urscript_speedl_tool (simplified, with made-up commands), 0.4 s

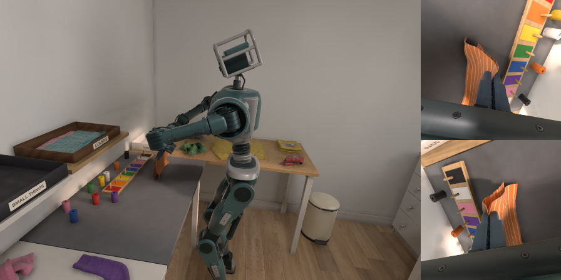R -242 593 1446, -48 88 5, 87 48 -12, 2. L -265 596 1252, -46 88 7, -88 -47 12, 2. Base. Camera 732, 2 35 94, 100 -6 0

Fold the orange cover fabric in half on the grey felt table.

right: speedl(in_tool([0.002, 0.085, 0.014, -0.07, 0.00, 0.00]), a=5)
right: rq_move(254)
left: speedl(in_tool([0.002, -0.085, 0.014, 0.07, 0.01, 0.00]), a=5)
left: rq_move(252)
set_base([0.000, 0.000, 0.000])
